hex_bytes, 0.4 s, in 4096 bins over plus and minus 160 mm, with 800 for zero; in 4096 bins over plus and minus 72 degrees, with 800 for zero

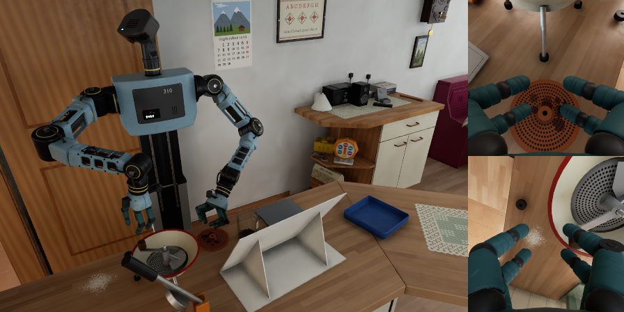R -345 662 830, -18 98 0, 73 13 -67, 39, tips 19 -28 131, 19 28 131, -19 28 131, -19 -28 131. L -135 784 954, -43 66 -61, -81 0 58, 32, tips 19 25 109, 19 -24 109, -19 -24 109, -19 25 109. Base. Camera 1765, -2 45 89, 100 4 0

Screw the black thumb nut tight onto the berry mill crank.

8406709DD78A8073B4A58800800800800800800800800800800800800803803802800800800B67800800800800800800800800800800800800800800800
